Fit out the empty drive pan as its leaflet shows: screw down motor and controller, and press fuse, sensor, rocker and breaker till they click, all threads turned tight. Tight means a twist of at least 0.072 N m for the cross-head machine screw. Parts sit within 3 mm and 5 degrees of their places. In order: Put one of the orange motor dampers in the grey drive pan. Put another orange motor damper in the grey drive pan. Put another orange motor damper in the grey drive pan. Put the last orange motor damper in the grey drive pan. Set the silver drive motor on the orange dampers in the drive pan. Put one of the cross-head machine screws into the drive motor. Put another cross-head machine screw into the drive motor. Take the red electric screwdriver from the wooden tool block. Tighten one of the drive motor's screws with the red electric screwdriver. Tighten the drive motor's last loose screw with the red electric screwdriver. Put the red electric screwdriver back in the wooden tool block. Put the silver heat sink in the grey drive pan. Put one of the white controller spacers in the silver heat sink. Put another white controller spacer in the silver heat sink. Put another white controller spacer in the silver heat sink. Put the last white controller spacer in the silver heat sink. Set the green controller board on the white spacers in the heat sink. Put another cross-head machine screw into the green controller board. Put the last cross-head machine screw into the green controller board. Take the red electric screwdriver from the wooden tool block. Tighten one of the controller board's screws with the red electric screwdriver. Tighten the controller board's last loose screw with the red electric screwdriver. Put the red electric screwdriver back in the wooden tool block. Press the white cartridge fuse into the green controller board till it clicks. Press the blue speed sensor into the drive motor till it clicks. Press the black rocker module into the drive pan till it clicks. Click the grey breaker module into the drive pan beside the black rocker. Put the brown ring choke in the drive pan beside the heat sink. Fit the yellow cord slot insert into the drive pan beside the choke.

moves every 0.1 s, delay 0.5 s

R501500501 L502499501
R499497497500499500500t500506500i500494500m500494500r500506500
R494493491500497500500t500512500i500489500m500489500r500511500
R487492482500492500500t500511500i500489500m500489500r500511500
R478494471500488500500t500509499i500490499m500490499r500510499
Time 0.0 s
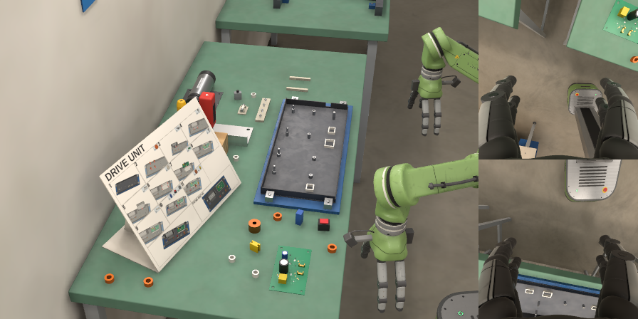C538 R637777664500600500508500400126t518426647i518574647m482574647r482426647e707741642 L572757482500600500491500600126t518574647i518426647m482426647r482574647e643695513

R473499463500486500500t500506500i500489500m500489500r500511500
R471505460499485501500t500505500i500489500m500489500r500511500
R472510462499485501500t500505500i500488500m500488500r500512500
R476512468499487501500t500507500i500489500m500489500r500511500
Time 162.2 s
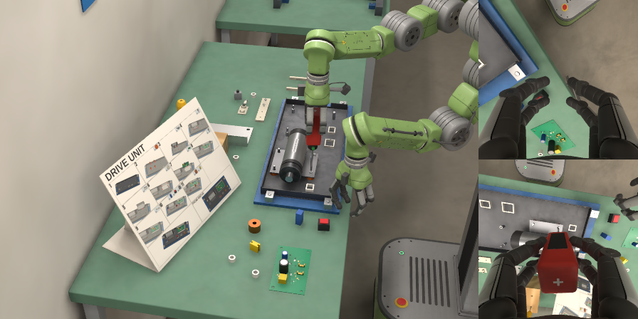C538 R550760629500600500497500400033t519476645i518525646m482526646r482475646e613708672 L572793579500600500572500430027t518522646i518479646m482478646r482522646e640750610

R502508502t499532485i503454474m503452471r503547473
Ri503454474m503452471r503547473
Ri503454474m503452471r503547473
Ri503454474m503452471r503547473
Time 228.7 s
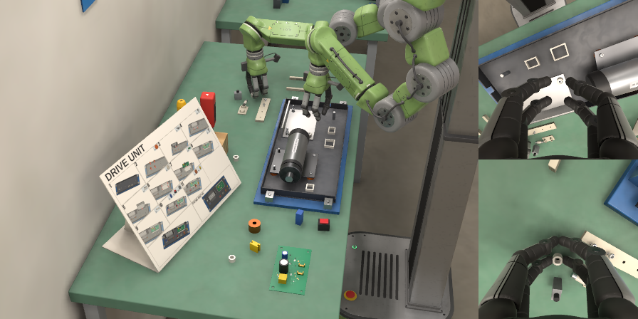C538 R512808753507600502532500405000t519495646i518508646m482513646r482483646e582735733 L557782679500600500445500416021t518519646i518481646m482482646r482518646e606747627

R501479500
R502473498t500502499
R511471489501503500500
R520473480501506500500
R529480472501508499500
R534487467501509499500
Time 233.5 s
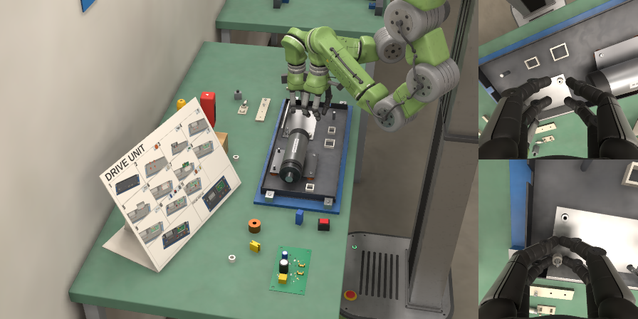C538 R546802718507600500498500400000t519495646i518508646m482513646r482484646e619745721 L557782679500600500445500416021t518519646i518481646m482482646r482518646e606747627

hold
Rm500505501
hold
Rm500504501r500497501
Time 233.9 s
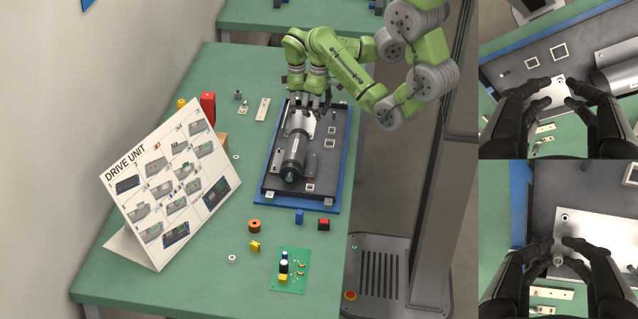C538 R546802718507600500498500400019t519482646i518518646m482516646r482483646e619745721 L557782679500600500445500416021t518519646i518481646m482482646r482518646e606747627

hold
R501500500 L500499499t500501500i500499500m500498500r500502500
R501495500 L495497494500496501500
R501489500e499499500 L489495487500491502500e502495497
R501480501500501500500m500499500r500501500e499501500 L480493478500485503500i500499500e503491496
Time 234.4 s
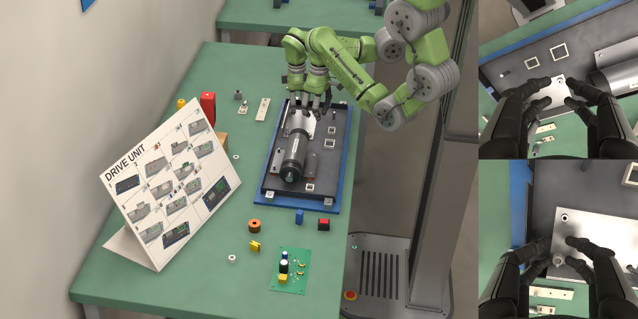C538 R546802718507600500498500400021t519481646i518519647m482519646r482482646e619745721 L557782679500600500445500416021t518519646i518481646m482482646r482518646e606747627

R501476506500503500500m500498500 L473493470500481503500
R502478521500508499500 L468494464499480502500
R503483536500514498500 L466496462499481502500
R503487544500518498500 L466500460498483502500
R504490547500520499500 L466503460498484502500
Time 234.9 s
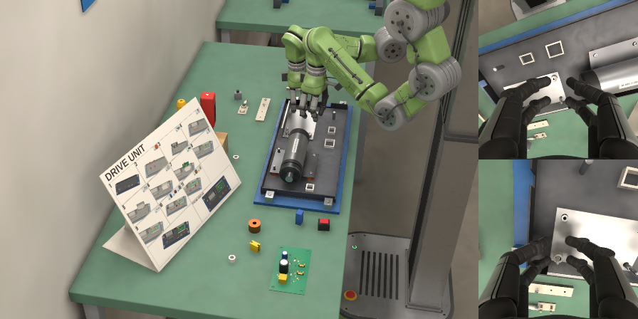C538 R546798718507600500497500400021t519481646i518519647m482521647r482480647e618745721 L551780674497600500456499410023t518520646i518481646m482480646r482520646e606745626

R504490548500520500500 L468505459498486501500
R505490548501519501500 L469507457498488501500
R506489547503517502500 L471508456498489501500
R507488544503514503500 L473509456499490501500
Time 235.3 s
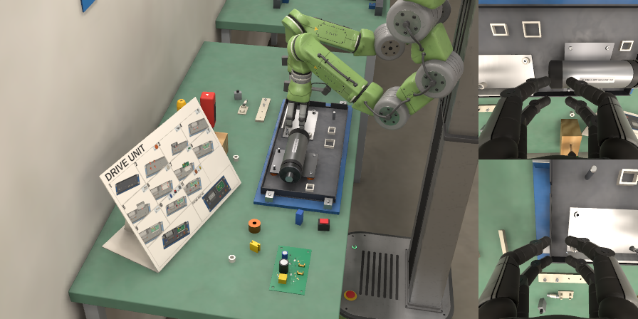C538 R547790732508600498479499402021t519481646i518519647m482519647r482481647e617742723 L537779657496600498483498401023t518520646i518480646m482480646r482520646e604744627

R507489539503510503500 L474510455499492501500
R506491533503507503500 L475510454499493501500
R504494523503504502500 L477509453498493502500
R503497514503502502500 L478509452498493502500
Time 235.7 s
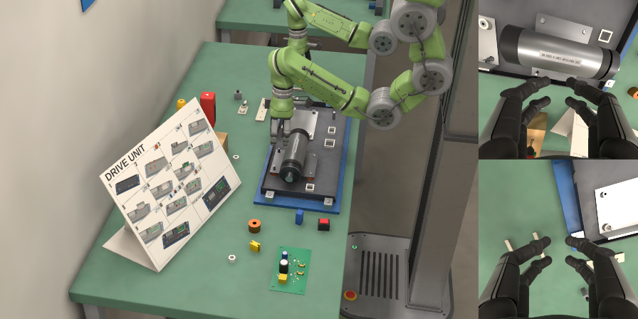C538 R549785755505600496450499413021t519481646i518519647m482519647r482481647e615740726 L521782637496600496505496400023t518520646i518480646m482480646r482520646e596746627

R502498506 L479509452499495502500
L480507451499496502500
L482506451499496503500
L483505450499496503500
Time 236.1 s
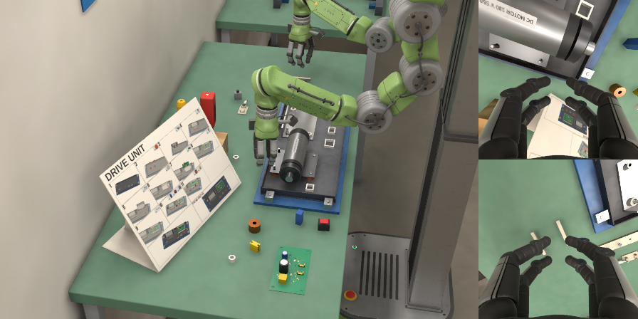C538 R551782767501600499442499418021t519481646i518519647m482519647r482481647e614740729 L512786619496600494515495401023t518520646i518480646m482480646r482520646e588747624

L484504450500496503500
L484504450500496503500
L485503449499497503500
L486502449500498503500
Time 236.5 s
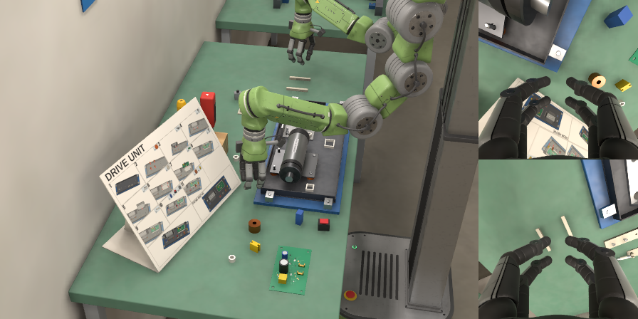C538 R551781769500600500442500419021t519481646i518519647m482519647r482481647e614740729 L503790598494600494522495403023t518520646i518480646m482480646r482520646e579747618

L487502449500498503500
L488503450500498503500
L489503455501498503500
L491503461501498503500
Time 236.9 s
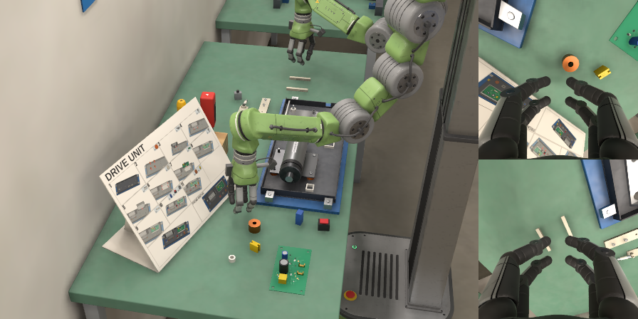C538 R551781769500600500442500419021t519481646i518519647m482519647r482481647e614740729 L495792576491599494528496404023t518520646i518480646m482480646r482520646e571744609

L494502472
R501500501 L496501484
L498500494
hold
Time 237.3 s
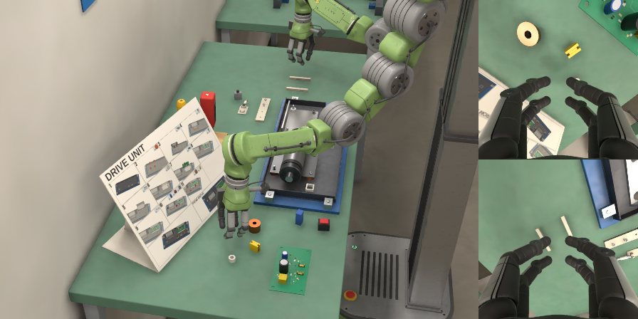C538 R551781769500600500442500419021t519481646i518519647m482519647r482481647e614740729 L490794554488599495531499405023t518520646i518480646m482480646r482520646e563737597

L501498501
hold
hold
hold
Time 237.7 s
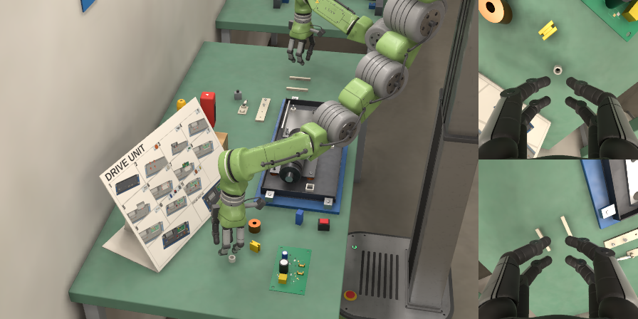C538 R551781768500600500442500419021t519481646i518519647m482519647r482481647e614740729 L488795545487599496532500405023t518520646i518480646m482480646r482520646e560733592

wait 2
L500498502
hold
R501500501 L501499502
hold
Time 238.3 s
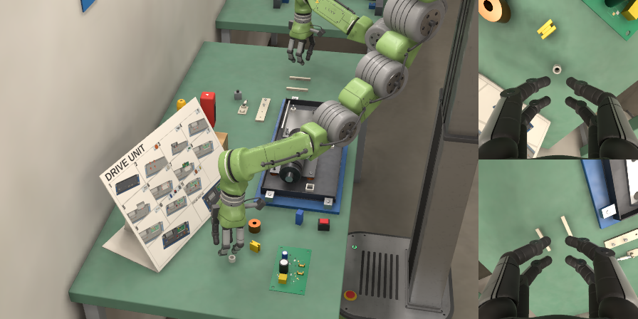C538 R551781768500600500442500419021t519481646i518519647m482519647r482481647e614740729 L488795545487599495532500405023t518520646i518480646m482480646r482520646e560733592

hold
R502500501
hold
hold
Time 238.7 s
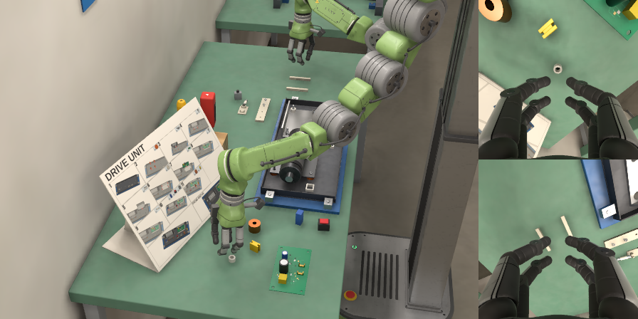C538 R551782769500600500442500419021t519481646i518519647m482519647r482481647e614740729 L487795546487599495532500405023t518520646i518480646m482480646r482520646e560733592

hold
L501507501
L501516501500499500500
L501521501
L501522500
L502518501
L501511501500500501500
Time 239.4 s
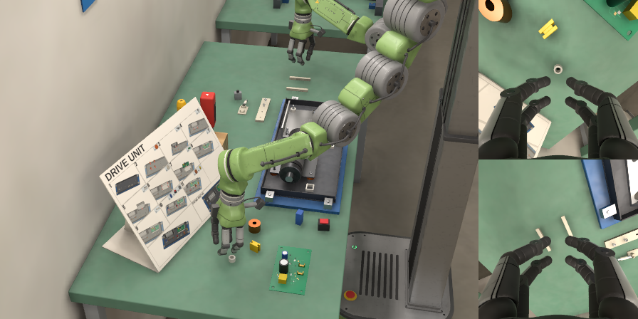C538 R551782769500600500442500419021t519481646i518519647m482519647r482481647e614740729 L487795546487599495532500405023t518520646i518480646m482480646r482520646e560733592

L501505501
hold
hold
hold
